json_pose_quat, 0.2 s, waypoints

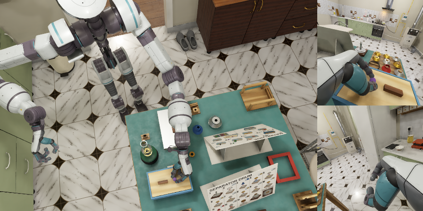R 509 -551 336, 65 30 -70, 41 -91 0, 11, tips 24 36 133, 26 81 136, 9 54 93. L 927 -2 150, 16 -63 -76, -97 -24 0, 0, tips 29 -39 154, 30 -74 156, 7 -43 95. Base. Camera 1079 -92 1661, -37 14 -92, 48 87 -7
{"right": {"position": [0.509, -0.551, 0.336], "rotation": [0.083, -0.901, -0.194, -0.379], "gripper": 0.011, "thumb": [0.024, 0.036, 0.133], "index": [0.026, 0.081, 0.136], "middle": [0.009, 0.054, 0.093]}, "left": {"position": [0.927, -0.002, 0.150], "rotation": [0.213, 0.739, -0.577, 0.276], "gripper": 0.000, "thumb": [0.029, -0.039, 0.154], "index": [0.030, -0.074, 0.156], "middle": [0.007, -0.043, 0.095]}, "base": [0.000, 0.000, 0.000]}

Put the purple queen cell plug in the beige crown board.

{"right": {"index": [0.026, 0.080, 0.136], "middle": [0.009, 0.055, 0.093]}, "left": {"position": [0.927, -0.002, 0.146], "thumb": [0.030, -0.055, 0.150], "index": [0.029, -0.059, 0.151], "middle": [0.007, -0.043, 0.096]}}
